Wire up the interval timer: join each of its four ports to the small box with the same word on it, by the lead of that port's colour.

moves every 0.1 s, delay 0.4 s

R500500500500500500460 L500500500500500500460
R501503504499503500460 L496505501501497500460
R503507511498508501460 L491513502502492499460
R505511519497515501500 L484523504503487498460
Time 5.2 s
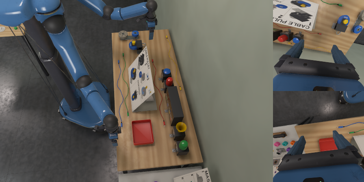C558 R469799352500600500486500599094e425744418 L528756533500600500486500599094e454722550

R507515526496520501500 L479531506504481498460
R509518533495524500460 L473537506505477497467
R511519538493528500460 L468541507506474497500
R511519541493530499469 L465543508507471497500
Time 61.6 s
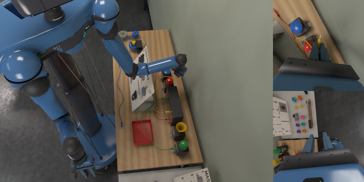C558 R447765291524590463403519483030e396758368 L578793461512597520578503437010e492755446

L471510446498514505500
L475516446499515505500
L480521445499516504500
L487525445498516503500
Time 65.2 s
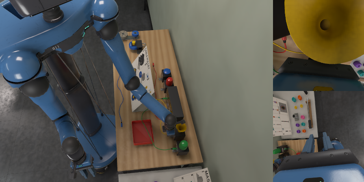C558 R446765291524590463403519483030e396758368 L560830369511599501509500400010e497749419

hold
hold
hold
L507500500
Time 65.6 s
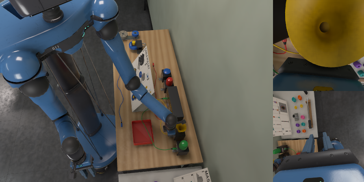C558 R446765291524590463403519483030e396758368 L561830369511599501509500400010e498748419

L503500500500499498500
L499500500
L497500500500500500500
hold
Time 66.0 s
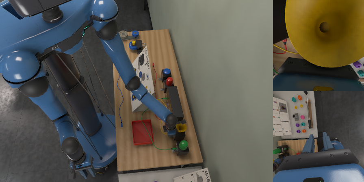C558 R446765291524590463403519483030e396758368 L561830369511599501509500400010e498748419

L497500500
hold
hold
L499499500500500500500
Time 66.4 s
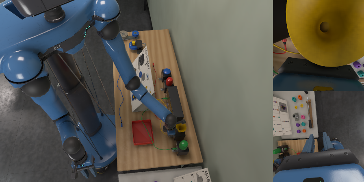C558 R447765291524590463403519483030e396758368 L561830369511599501509500400010e497749420

hold
hold
hold
L499499500
hold
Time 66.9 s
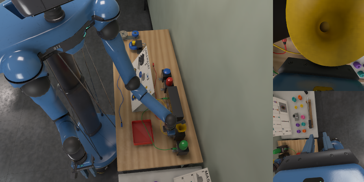C558 R447765291524590463403519483030e396758368 L561830369512599501509500400010e497749420

hold
hold
L500499500
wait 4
L500500500500500500513
hold
hold
hold
L498494500500498500500
L494484500500495501500
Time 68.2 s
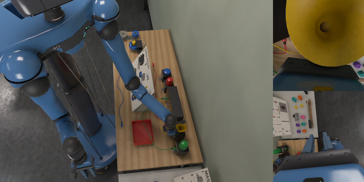C558 R446765291524590463403519483030e396758368 L561830369512599501509500400017e497749420

L491475503499490502500
L489467508498481503500
L488464515497473504500
L490464520496467505500
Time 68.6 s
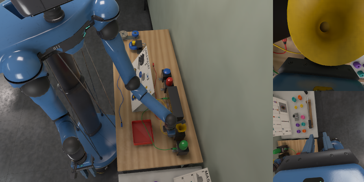C558 R447766291524590463403519483030e396758368 L560828369511599501512500401023e496750421

L493465523494464504500
L499467526491464502500
L507470529488466499500
L517472530486469496500
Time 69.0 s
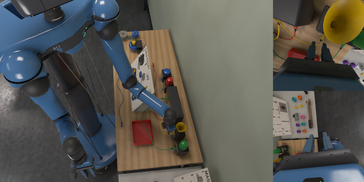C558 R446766291524590463403519483030e396758368 L555812374506600499549497413023e491753427

L524476529486474493500
L527481526488481490500
L522486518491488491500
L511493508
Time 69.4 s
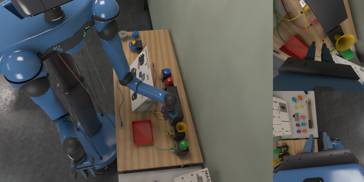C558 R447766291524590463403519483030e396758368 L558798386511598485585483449023e485756436

hold
hold
hold
hold
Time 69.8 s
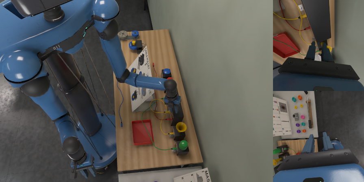C558 R446765291524590463403519483030e396758368 L567792394525594475590468470023e482757440

L500500501
L499500502
hold
hold
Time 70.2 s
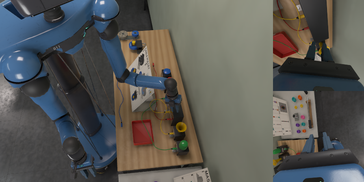C558 R447766291524590463403519483030e396758368 L567792394525594475590468470023e482757440

L500500500
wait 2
B498502500
L500500500 B495505500
B490509499
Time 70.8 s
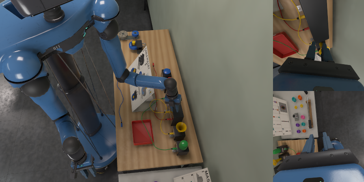C558 R447766291524590463403519483030e396758368 L567792395525594475590468470023e481757440

B486512499
B482516500
B479520500
B476523499
B473526498
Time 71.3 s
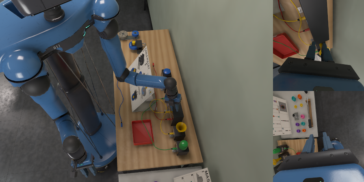C558 R446766294524590463403519483030e395758373 L566792398525594476590468470023e481757445

B470528499
B467531499
B465533499
B463534498
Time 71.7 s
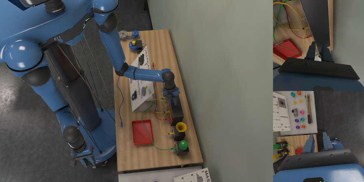C558 R444766308524590463403519483030e393758387 L564792411525594475590468470023e479757460

B462535498
B461536499
B461537499
B461537498
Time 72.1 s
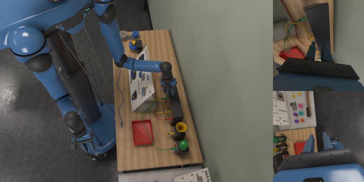C558 R440766331524590463403519484030e390758408 L561792434525594475590468469023e476757480

B462536498
B462535499
B463534499
B465533499
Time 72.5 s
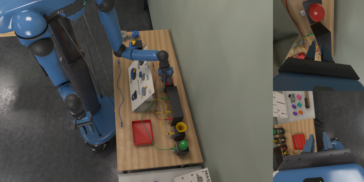C558 R437766352523590463403519484030e387758432 L559792454525594475590468469023e474757503

B467531499
B470528499
B473526499
B476523499
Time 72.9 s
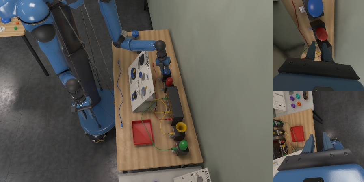C558 R434765377523590463403519485030e384758454 L556792478525594475589468468023e471757525

B479520499
B483516499
B486512499
B490508500
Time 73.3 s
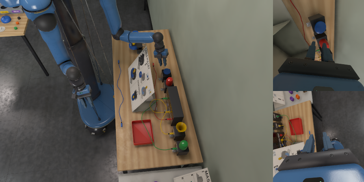C558 R431765394523590463403519485030e382758471 L554792495524594475589468468023e469757542

B495505500
hold
L501500498500499500500
hold
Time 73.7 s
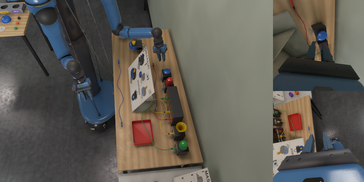C558 R430765402523590462403519485030e381758480 L553792503524594475589468468023e468757550

hold
L499500501
hold
hold
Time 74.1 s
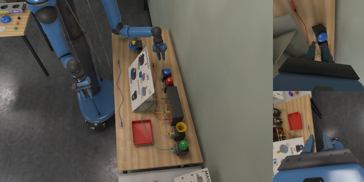C558 R430766402523590463403519485030e381758480 L553792503525594475589468469023e468757551

hold
hold
L497509505501497503500
L494518512502494507500
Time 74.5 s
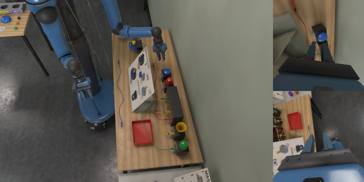C558 R430765403523590463403519485030e381758480 L553792503525594475589468469023e468757551

L491526521503490510500
L489532528504487512500
L486538534506485515500
L485541536507484516500
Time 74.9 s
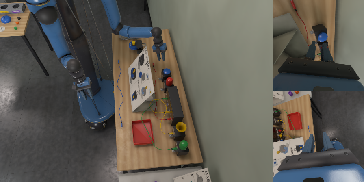C558 R430766402523590463403519485030e381758480 L552795505522595477591471471023e468757551

L486538531507485514500
L488534525506488511500
L491527516504493507500
L494520507502497503500
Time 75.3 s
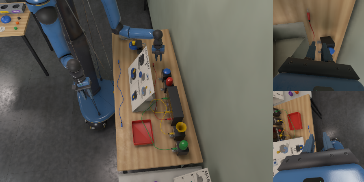C558 R430765403523590463403519485030e381758480 L547810518506599487599492490023e468757553

L497511502
hold
hold
hold
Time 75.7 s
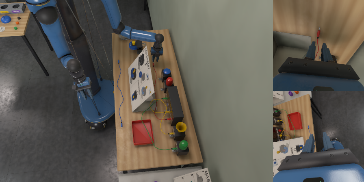C558 R430765402523590463403519485030e381758480 L542824527493600494600507505023e470757553

hold
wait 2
L500507500500500500497
L499514499
L499520499
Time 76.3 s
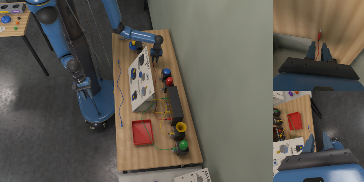C558 R430765402523590463403519485030e381758480 L542826527493600494600507505023e470757553

L499522499500499500500
L499521499
L499518499
L499513499
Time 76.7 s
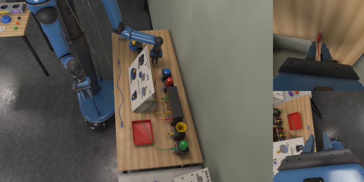C558 R430765402523590463403519485030e381758480 L541833527493600494600507505020e470757552

L499508499
L499504500
hold
hold
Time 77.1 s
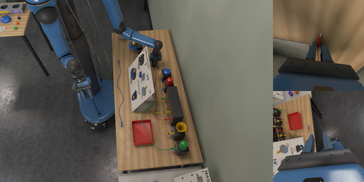C558 R430765402523590463403519485030e381758480 L541840527493600494600507506020e472756552

L500501500500500500480
hold
hold
hold
hold
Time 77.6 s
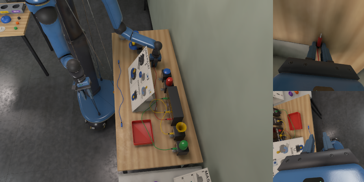C558 R430765402523590463403519485030e381758480 L541841526494600495600507506020e472756552

hold
hold
hold
L501490500500501501500
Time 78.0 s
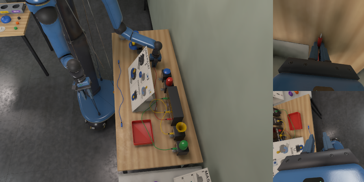C558 R430766402523590463403519485030e381758480 L541841526494600495600507506010e472756552

L504478500500503502500
L508466499499507503500
L511458497498512504500
L514452493498519505500
L516450488497525506500
L516456480496529505500
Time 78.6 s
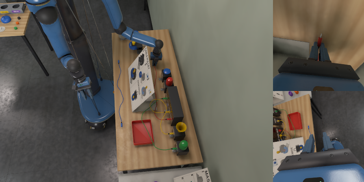C558 R430765402523590463403519485030e381758480 L543830526490599494599510498010e473756552

L515464473495531503500
L513478464495532500500
L511490456495532498500
L506502451495531496500
